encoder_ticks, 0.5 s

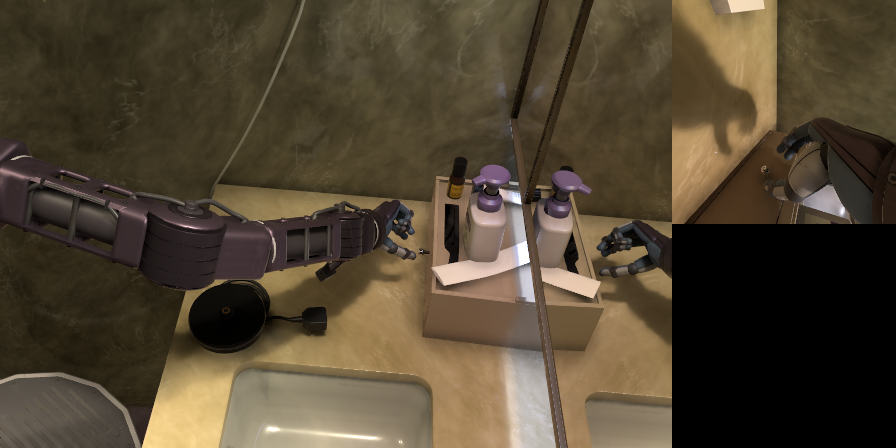R joints 95 76 -125 74 -16 5 52, 552 -531 79, 54 -53 -65, 72 70 2, 34, tips 13 16 105, 20 63 105, 5 63 105, -8 34 56, -18 33 50. Torso joints 643. Camera -202 -960 964, 56 43 -70, 64 -77 4
3128,2917,625,2886,1861,2106,2645,34,13,16,105,20,63,105,5,63,105,-8,34,56,-18,33,50,643

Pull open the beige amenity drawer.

3189,2880,516,2903,1933,1982,2725,34,13,16,105,20,63,105,5,62,105,-9,34,56,-18,33,50,643
